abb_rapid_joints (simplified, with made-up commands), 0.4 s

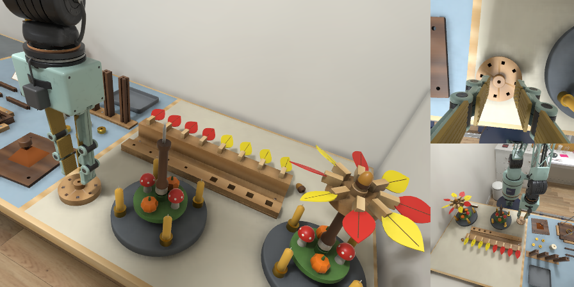R joints -17 28 121 -2 31 19, 623 175 77, -1 -2 -100, -1 -100 2, 42. Torso joints 18. Camera 303 -232 512, 77 26 -58, 42 -90 15
MoveAbsJ [-16.9,28.1,121.4,-1.6,31.3,18.6], v10, fine, tool0;
g_MoveTo 41.9;
Set_torso [17.8];

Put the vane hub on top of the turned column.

MoveAbsJ [-17.1,28.7,121.9,-0.3,29.6,17.3], v30, fine, tool0;
